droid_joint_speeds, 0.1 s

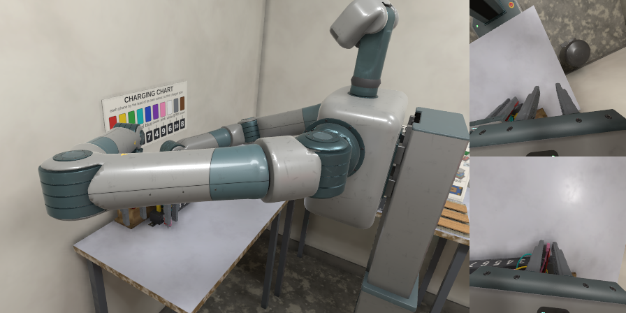R joints 67 8 -84 80 -110 84 -99, 602 69 36, -2 9 -100, 17 98 9, 22. L joints 88 47 -96 108 -94 83 43, 581 255 160, 0 0 -100, 31 95 0, 42. Torso joints 764. Base. Camera -48 805 733, 44 -80 -41, -86 -50 6

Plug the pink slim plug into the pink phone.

[0.00, 0.00, 0.00, 0.00, 0.00, 0.00, 0.00, 0.83, 0.00, 0.00, 0.00, 0.00, 0.00, 0.00, 0.00, 0.67, 0.000, 0.000, 0.000, 0.00]
